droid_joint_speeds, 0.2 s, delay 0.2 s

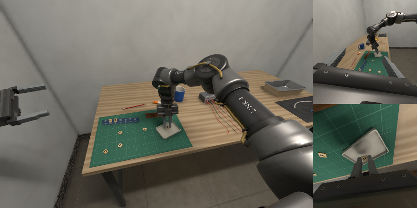R joints 100 13 -129 61 -75 43 -36, 570 -230 42, -35 7 -93, -19 -98 0, 17. L joints 58 54 -33 93 -50 38 -135, 590 247 312, 24 -97 -7, -92 -20 -35, 110. Torso joints 645. Camera 132 -26 571, 75 -24 -62, -30 -95 0

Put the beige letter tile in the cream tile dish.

[-0.13, -0.03, -0.05, -0.09, 0.06, 0.00, -0.07, 0.88, 0.00, 0.00, 0.00, 0.00, 0.00, 0.00, 0.00, 0.00, 0.000]
